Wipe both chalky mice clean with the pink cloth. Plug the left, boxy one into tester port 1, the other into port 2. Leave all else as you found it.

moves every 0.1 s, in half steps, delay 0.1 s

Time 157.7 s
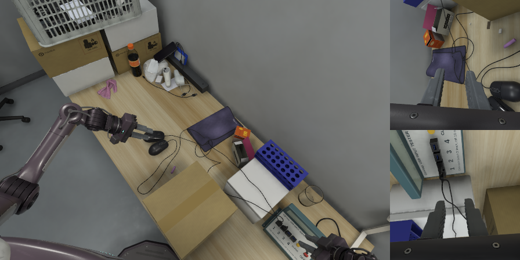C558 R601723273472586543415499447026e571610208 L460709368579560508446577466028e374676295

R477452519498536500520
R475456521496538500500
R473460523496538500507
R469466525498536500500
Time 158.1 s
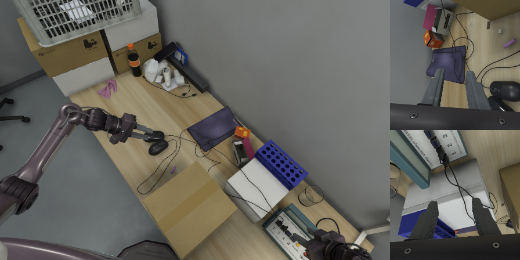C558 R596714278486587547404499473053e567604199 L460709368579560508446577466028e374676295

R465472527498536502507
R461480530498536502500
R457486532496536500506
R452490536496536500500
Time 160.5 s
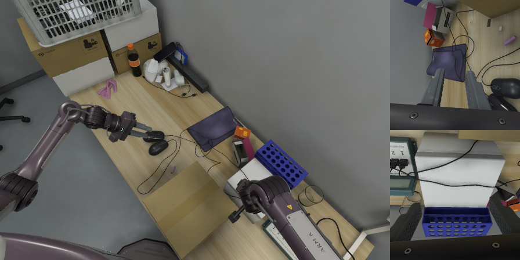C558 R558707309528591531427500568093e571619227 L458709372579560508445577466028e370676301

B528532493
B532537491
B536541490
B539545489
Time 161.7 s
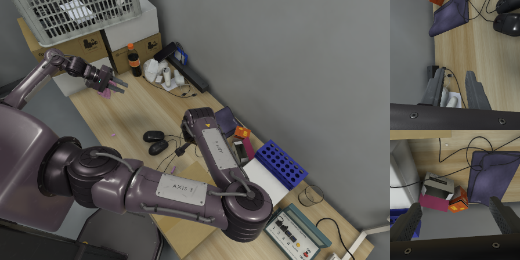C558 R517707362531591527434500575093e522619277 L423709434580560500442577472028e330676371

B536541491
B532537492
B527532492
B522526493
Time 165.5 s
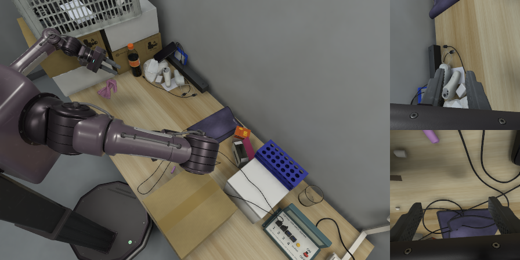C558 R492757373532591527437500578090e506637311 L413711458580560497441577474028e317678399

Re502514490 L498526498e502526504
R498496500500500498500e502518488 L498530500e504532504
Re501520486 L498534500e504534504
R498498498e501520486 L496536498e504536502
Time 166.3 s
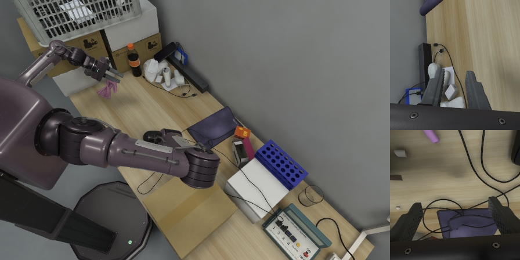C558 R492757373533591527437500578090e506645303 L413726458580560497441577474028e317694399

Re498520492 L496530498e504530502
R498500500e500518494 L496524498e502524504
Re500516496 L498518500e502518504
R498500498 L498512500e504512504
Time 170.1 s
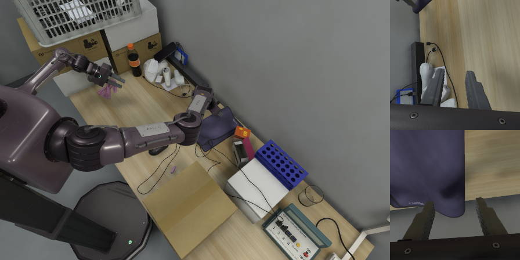C558 R540762437544585530444500583056e497667349 L412734458580560497441577474028e317701399

R504534506
R504530508
R502530502
R500516500
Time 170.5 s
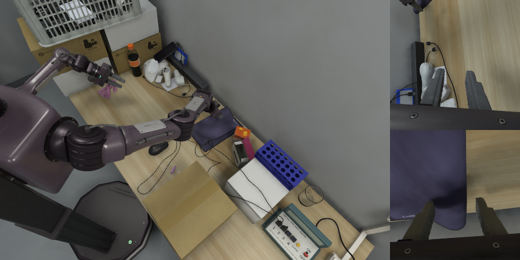C558 R541770439544585530444500583056e492671355 L412734458580560497441577474028e317701399

R498504498
hold
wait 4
R496496496
hold
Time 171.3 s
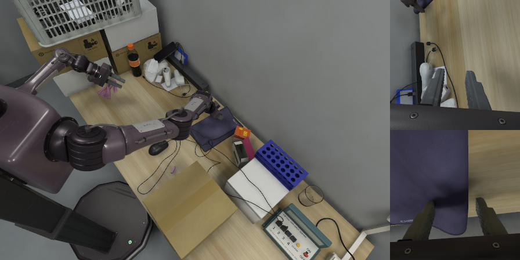C558 R542772439544585530444500583056e490673356 L412734458580560497441577474028e317701399

hold
R498496498
hold
hold
R496496498500500500497
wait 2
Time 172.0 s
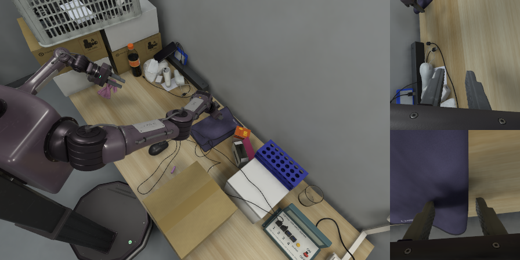C558 R542771439544585530444500583056e490673356 L412734458580560497441577474028e317701399

R498498498500500500497
R498496498500500500497
R496496496
R496496498500500500497
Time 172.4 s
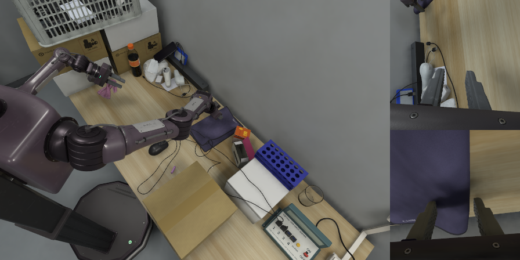C558 R542771439544585530444500583050e490673356 L412734458580560497441577474028e317701399

hold
R496496498500500500497
hold
R498498498500500500497
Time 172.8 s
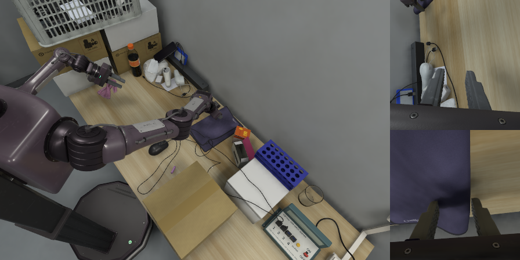C558 R542771439544585529444500583044e490673357 L412734458580560497441577474028e317701399

hold
R496496498502500500497
R496496496
R496496496500500500497
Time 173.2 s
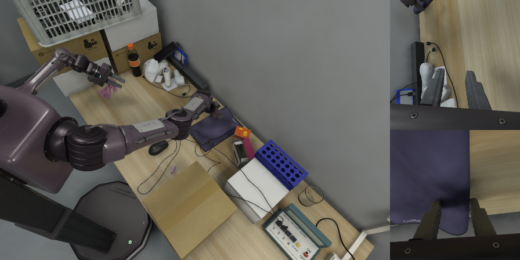C558 R542771439544585530444499583038e490673356 L412734458580560497441577474028e317701399

hold
R498496498500500500497
hold
R496498498500500500497
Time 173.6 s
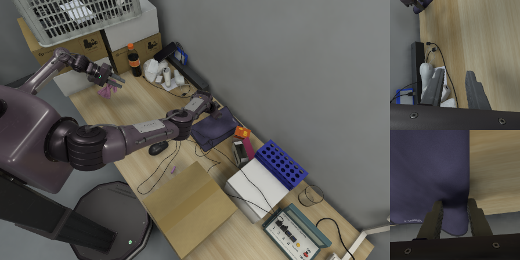C558 R542771439544585530444500583033e490673356 L412734458580560497441577474028e317701399

hold
R496498498500500498497
hold
R498496496500500500497
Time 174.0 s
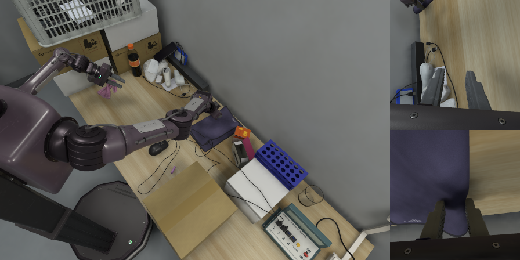C558 R541772439544585530444500583027e489673356 L412734458580560497441577474028e317701399

hold
R498496498500500500497
hold
R498496498500500500497
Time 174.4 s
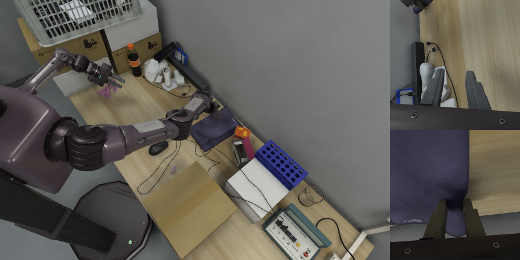C558 R542771439544585530444500583022e490673356 L412734458580560497441577474028e317701399

hold
R496498498500500500497
hold
R496498496500500500497
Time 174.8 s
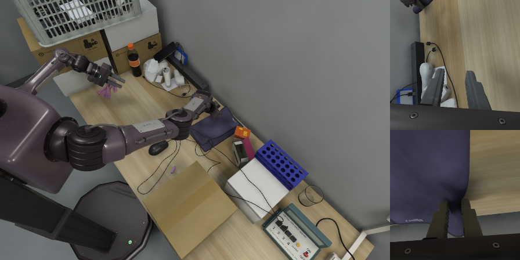C558 R542772439544585529444500583017e489673357 L412734458580560497441577474028e317701399

hold
R498496496502500500497
hold
R498496498500500500497
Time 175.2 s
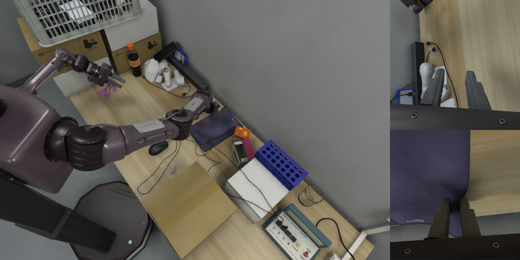C558 R542771439544585530444499583014e490673356 L412734458580560497441577474028e317701399

hold
R498496498500500498497
hold
hold
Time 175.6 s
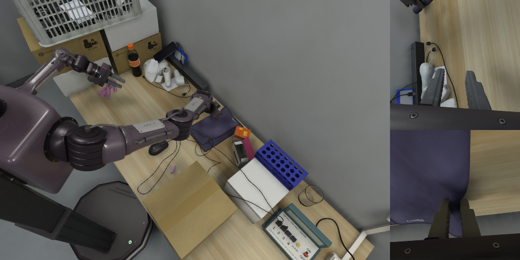C558 R542771439544585530444500583014e490673356 L412734458580560497441577474028e317701399

hold
R486498507500496500500
R475496517500492500500
R469496521500490500497
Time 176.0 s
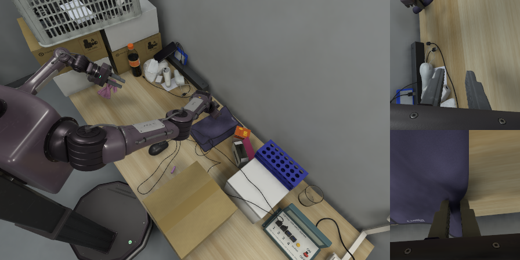C558 R540772440543585531442500582014e490673356 L413734458580560497441577474028e317701399

R469496521500490500497
R469496519500488500497
R473494517502490500500
R484496509502494500500
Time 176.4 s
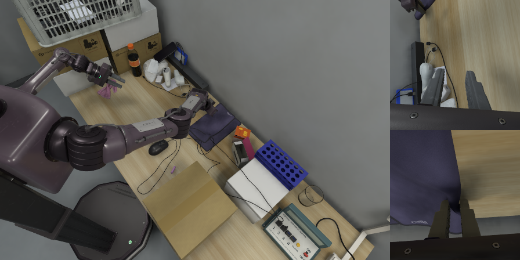C558 R534771445541585534436500577013e489673358 L412734458580560497441577474028e317701399

R492496502500498500497
hold
hold
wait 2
R484498505500494500500
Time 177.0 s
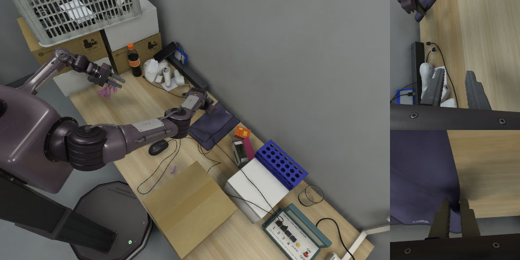C558 R533771446540585535435500576013e488673358 L412734458580560497441577474028e317701399

R469498513500490500500
R463496514500488500500
R467496513500490500500
R480496507
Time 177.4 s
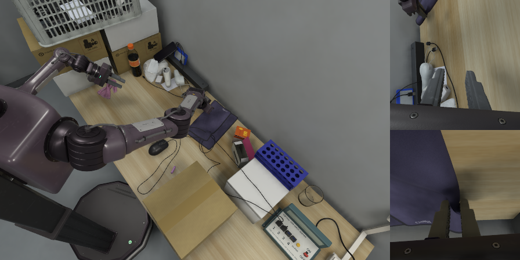C558 R527771449538585537429500571013e488673358 L412734458580560497441577474028e317701399

R492498502502498500500e494496512
Re494496510
R498496498
hold
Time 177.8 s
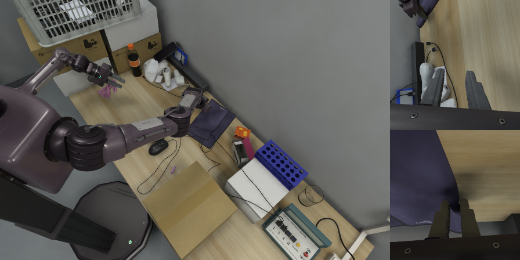C558 R526771450537585538428500570013e488672359 L412734458580560497441577474028e317701399

hold
hold
hold
R494494502500500500535
R490494506
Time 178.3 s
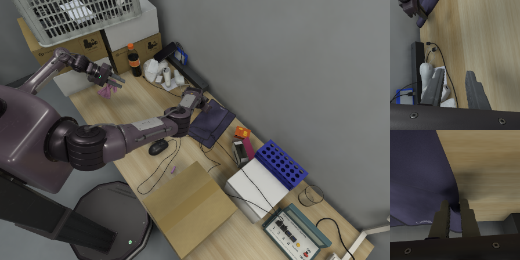C558 R526771450537585538428500570013e488672359 L412734458580560497441577474028e317701399

R492494506
hold
hold
R496492496
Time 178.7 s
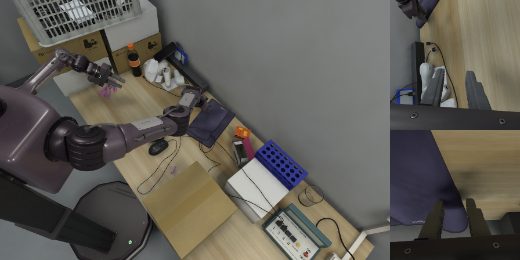C558 R525771451537585538428500570037e488672360 L412734458580560497441577474028e317701399

R489466488
R479436481
R475424475
R471424469
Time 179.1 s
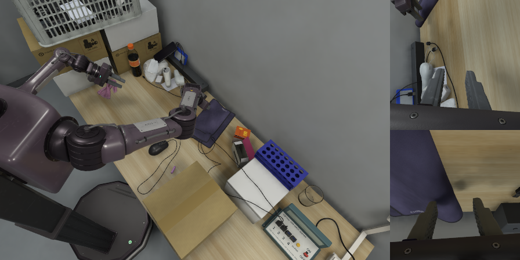C558 R522762449537585539428500570048e493668355 L412734458580560497441577474028e317701399

R466426457498498502500
R460424446498496502500e532462451
R457428434498496502500e530462445
R455432428498496502500e524468443
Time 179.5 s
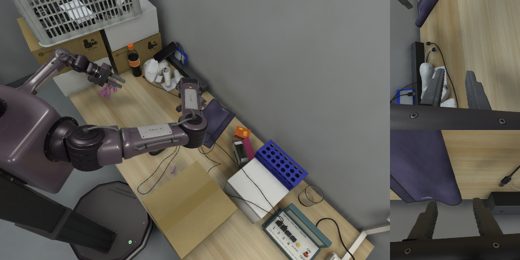C558 R514745439536585539427500568048e501660343 L412734458580560497441577474028e317701399

R455434424496496502500e520472443
R457438428496496502500e514474451
R474462457
R491488484
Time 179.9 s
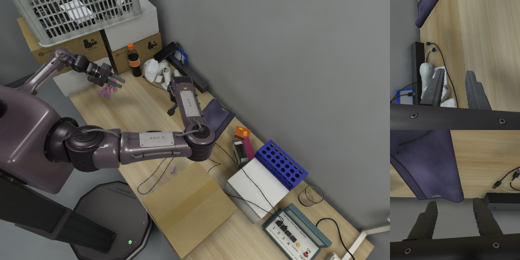C558 R506732424533586538425500566048e506653329 L412734458580560497441577474028e317701399

hold
hold
hold
R496496498
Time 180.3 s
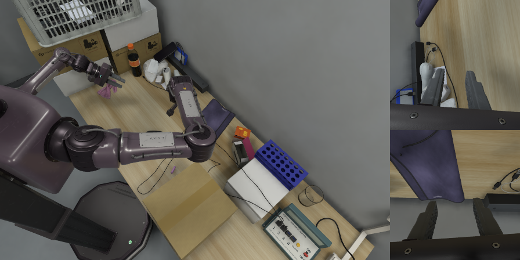C558 R505732423533586538425500566048e507653328 L413734458580560497441577474028e317701399

hold
hold
hold
hold
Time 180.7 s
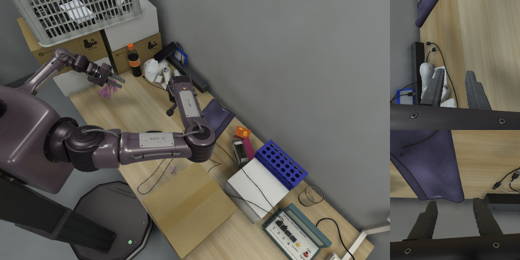C558 R505732423533586538425500566048e507653328 L412734458580560497441577474028e317701399

hold
hold
hold
hold
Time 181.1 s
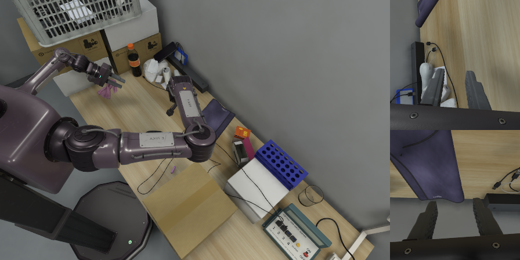C558 R505732423533586538425500566048e507653328 L412734458580560497441577474028e317701399

hold
hold
hold
hold
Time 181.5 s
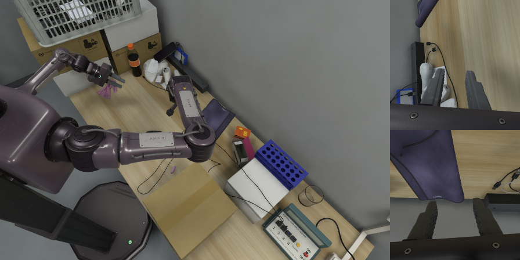C558 R505732423533586538425500566048e507653328 L412734458580560497441577474028e317701399

done
